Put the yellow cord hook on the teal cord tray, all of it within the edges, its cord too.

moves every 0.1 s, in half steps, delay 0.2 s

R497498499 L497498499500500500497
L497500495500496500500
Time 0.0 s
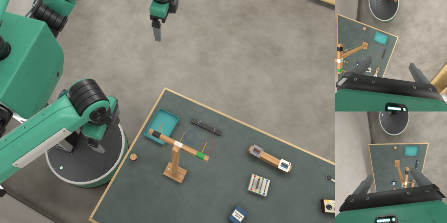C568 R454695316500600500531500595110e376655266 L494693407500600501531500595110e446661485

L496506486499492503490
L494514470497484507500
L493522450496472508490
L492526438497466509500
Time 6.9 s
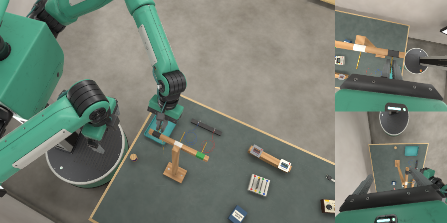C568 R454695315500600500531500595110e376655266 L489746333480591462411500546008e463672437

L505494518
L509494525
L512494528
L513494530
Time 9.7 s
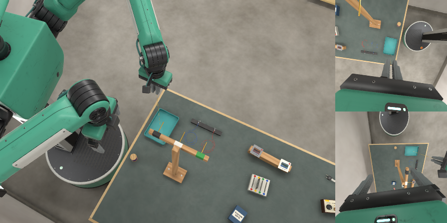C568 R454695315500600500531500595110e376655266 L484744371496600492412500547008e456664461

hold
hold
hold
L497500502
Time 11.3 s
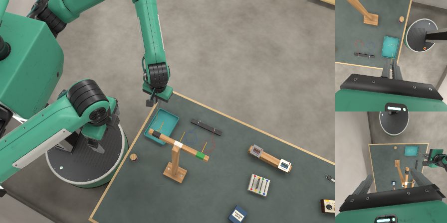C568 R454695315500600500531500595110e376655266 L485773372496600492412500547008e467680460

L501574504e526564495
L501574504e521558491
L499574506e518558491
L500574507502500499500e518566495
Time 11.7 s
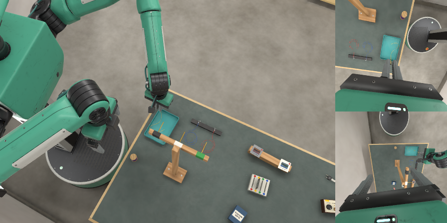C568 R454695315500600500531500595110e376655266 L486792373496600492412500547008e472691459

L502574506e517568493
L502574506
L499576506
L499576506501498497500e509572496
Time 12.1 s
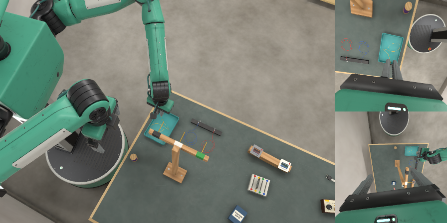C568 R454695315500600500531500595110e376655266 L486809374496600493412499547008e475704457

L501572504
L503574508502500499500
L500574507
L499574506e501564490
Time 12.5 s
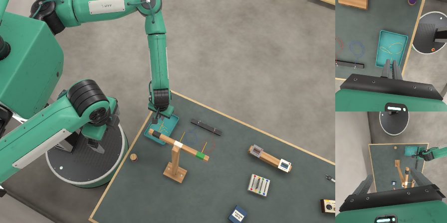C568 R454695315500600500531500595110e376655266 L487827375496600494411500546008e477718456

L501568504501500497500e498568497
L500560507
L502548506502498499500
L498540504
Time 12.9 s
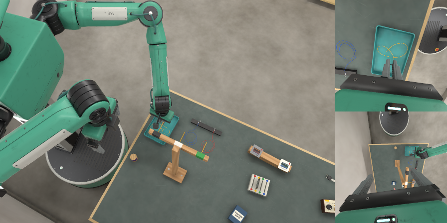C568 R454695315500600500531500595110e376655266 L487841376497600495412500547008e477731454

L498526501
L498516501
L498508501
L498506501
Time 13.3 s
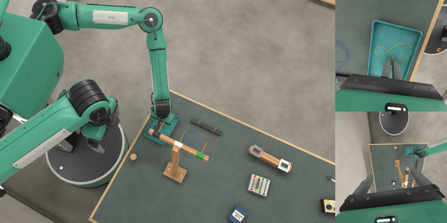C568 R454695315500600500531500595110e376655266 L487851376497600496411499546008e477738452

hold
L498500501
hold
hold
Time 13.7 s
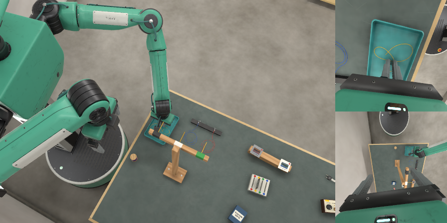C568 R454695315500600500531500595110e376655266 L487852376497600495411500546008e477739451

L498498501500500500518
hold
hold
hold
L498496501
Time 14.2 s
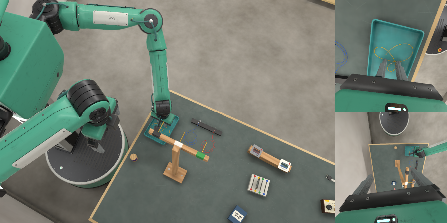C568 R454695315500600500531500595110e376655266 L487852376497600495411500546026e477739451

L498488501
L498476501500500500507
L499456503
L499438503499500498540
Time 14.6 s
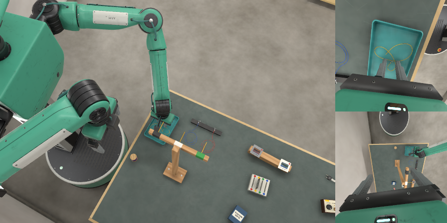C568 R454695315500600500531500595110e376655266 L487852376497600495411500546026e477738452

L500422507499500498540
L502414511500500500540
L504412514501500502537e499446524
L507418517e497446524
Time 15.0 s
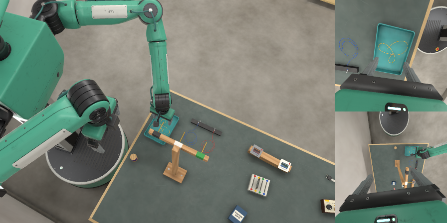C568 R454695315500600500531500595110e376655266 L488836378498600495411501546073e477730456

L506438513e496462519
L502464511e497486514
L502480506
hold
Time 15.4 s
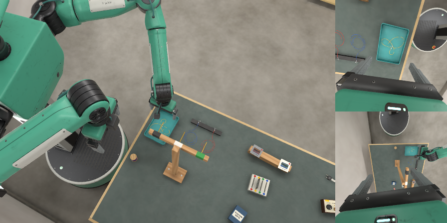C568 R454695315500600500531500595110e376655266 L489821381497600495411500546110e476719462

hold
hold
hold
hold
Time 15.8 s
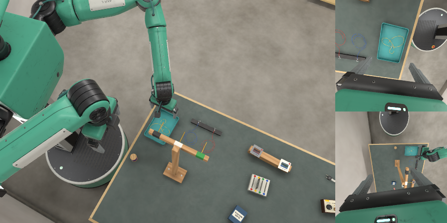C568 R454695315500600500531500595110e376655266 L490820381497600495411500546110e476718464

hold
hold
hold
hold
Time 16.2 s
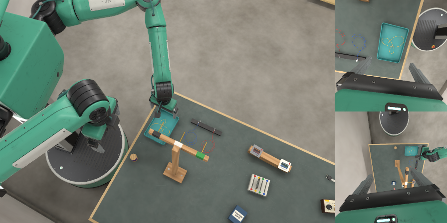C568 R454695316500600500531500595110e376655266 L490820381497600496411500546110e476718464

hold
hold
hold
hold
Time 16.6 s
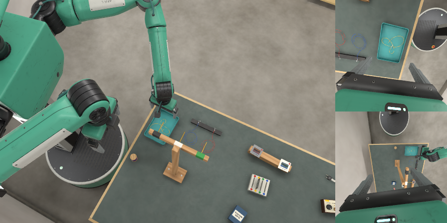C568 R454695316500600500531500595110e376655266 L490820381497600496411500546110e476718464

done
